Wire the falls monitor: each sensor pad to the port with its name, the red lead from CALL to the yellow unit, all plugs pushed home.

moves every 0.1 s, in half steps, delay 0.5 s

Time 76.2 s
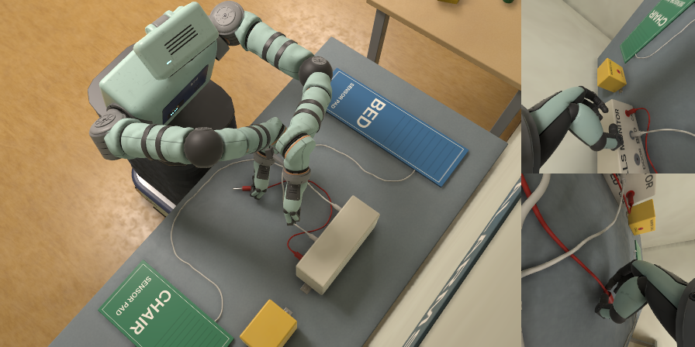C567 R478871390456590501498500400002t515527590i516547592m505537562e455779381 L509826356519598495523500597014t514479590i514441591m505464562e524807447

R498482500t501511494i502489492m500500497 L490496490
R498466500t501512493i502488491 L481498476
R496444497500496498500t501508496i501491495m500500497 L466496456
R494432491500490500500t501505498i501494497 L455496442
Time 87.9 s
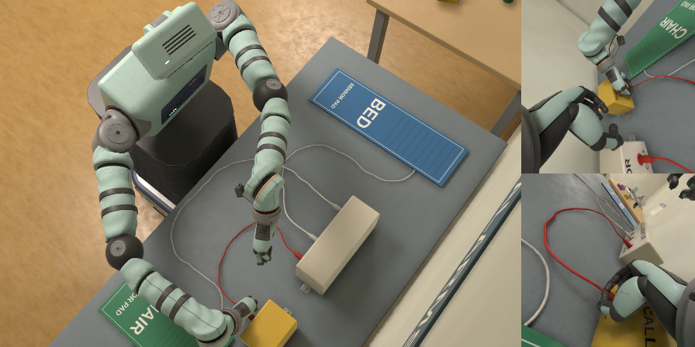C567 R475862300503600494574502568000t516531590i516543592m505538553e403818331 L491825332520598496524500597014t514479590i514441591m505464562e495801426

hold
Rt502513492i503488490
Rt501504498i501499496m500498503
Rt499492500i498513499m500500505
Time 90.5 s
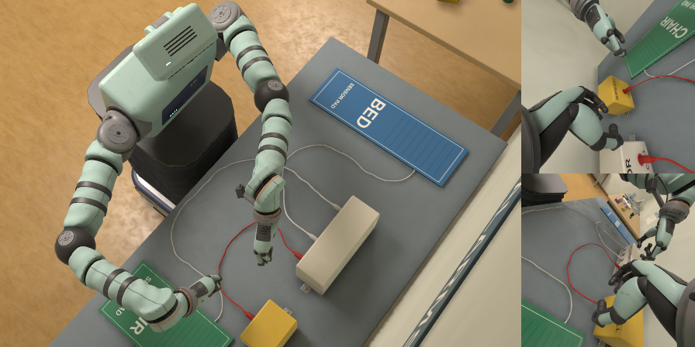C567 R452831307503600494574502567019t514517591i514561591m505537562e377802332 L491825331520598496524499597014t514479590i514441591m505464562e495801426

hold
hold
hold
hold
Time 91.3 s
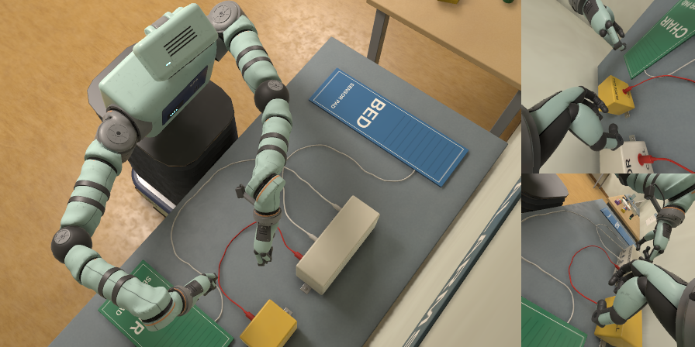C567 R451830307503600494574502567019t514517591i514561591m505537562e376802332 L492825331520598496524499597014t514479590i514441591m505464562e495801426

hold
hold
hold
hold
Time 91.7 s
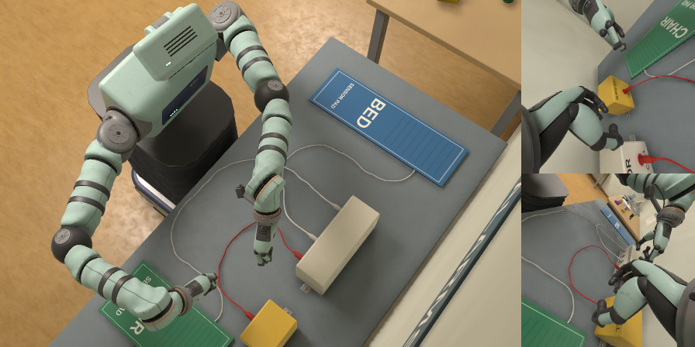C567 R451830307503600494574502567019t514517591i514561591m505537562e376802332 L492825331520598496524499597014t514479590i514441591m505464562e495801426

done
